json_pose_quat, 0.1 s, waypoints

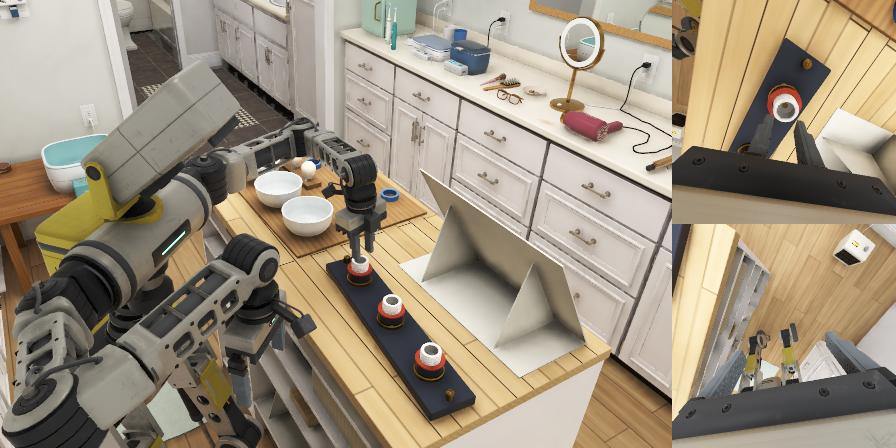R 360 -161 211, 0 0 -100, 0 -100 0, 110. L 379 311 116, 4 5 -100, 49 87 7, 30. Base. Camera 669 -701 881, -28 79 -55, 94 33 0
{"right": {"position": [0.360, -0.161, 0.211], "rotation": [0.001, -1.000, 0.000, 0.000], "gripper": 0.110}, "left": {"position": [0.379, 0.311, 0.116], "rotation": [0.015, 0.254, 0.967, 0.031], "gripper": 0.030}, "base": [0.000, 0.000, 0.000]}

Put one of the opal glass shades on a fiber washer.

{"right": {"position": [0.360, -0.160, 0.211], "rotation": [0.000, -1.000, 0.000, 0.000]}, "left": {"position": [0.315, 0.371, 0.117], "rotation": [0.005, 0.106, 0.993, 0.043]}}
